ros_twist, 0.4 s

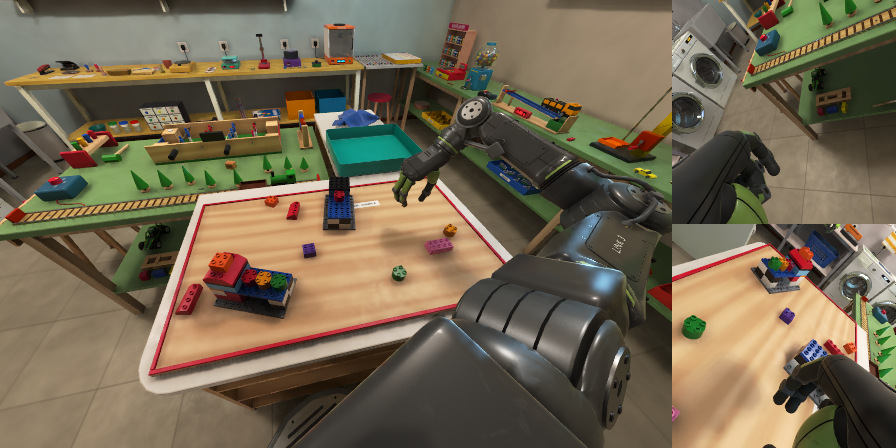R 348 -488 109, 0 0 -100, 36 93 1, 38, tips 15 20 124, 24 73 125, 6 73 125, -10 40 66, -22 39 59. L 548 373 131, -4 -1 -100, -99 -16 4, 33, tips 15 -14 110, 15 -80 111, 6 -44 74, -10 -41 66, -22 -40 59. Base. Head -36 45. Camera 87 -49 486, 57 -41 -71, -58 -81 0

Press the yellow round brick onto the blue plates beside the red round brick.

right_twist: {linear: {x: -0.170, y: -0.134, z: -0.053}, angular: {x: 0.00, y: -0.02, z: 0.28}}
right_gripper: {position: 0.038}
right_thumb: {thumb_x: 0.000, thumb_y: 0.000, thumb_z: 0.000}
right_index: {index_x: 0.000, index_y: 0.000, index_z: 0.000}
right_middle: {middle_x: 0.000, middle_y: 0.000, middle_z: 0.000}
right_ring: {ring_x: 0.000, ring_y: 0.000, ring_z: 0.000}
right_little: {little_x: 0.000, little_y: 0.000, little_z: 0.000}
left_twist: {linear: {x: 0.000, y: -0.001, z: 0.000}, angular: {x: 0.00, y: 0.00, z: 0.00}}
left_gripper: {position: 0.034}
left_thumb: {thumb_x: 0.000, thumb_y: 0.000, thumb_z: 0.000}
left_index: {index_x: 0.000, index_y: 0.000, index_z: 0.000}
left_middle: {middle_x: 0.000, middle_y: 0.000, middle_z: 0.000}
left_ring: {ring_x: 0.000, ring_y: 0.000, ring_z: 0.000}
left_little: {little_x: 0.000, little_y: 0.000, little_z: 0.000}
cmd_vel: {linear: {x: 0.000, y: 0.000}, angular: {z: 0.000}}
head: {pan: 0.00, tilt: 0.00}
